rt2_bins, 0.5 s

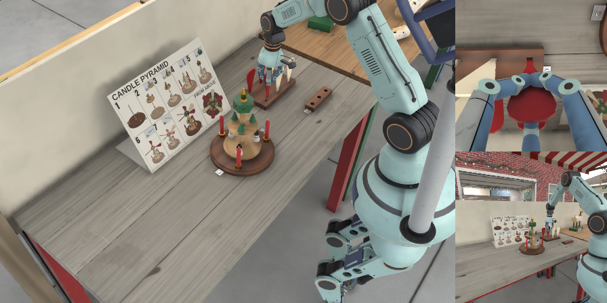R 455 -296 119, 2 2 -100, 77 63 3, 0, tips 0 -8 145, 6 1 145, -9 5 146. Base. Camera 165 963 1149, 23 -63 -74, -94 -33 -1

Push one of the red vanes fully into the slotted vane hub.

0 119 143 163 189 134 89 216 128 129 128 127 127 127 128 128 128 128 128 128
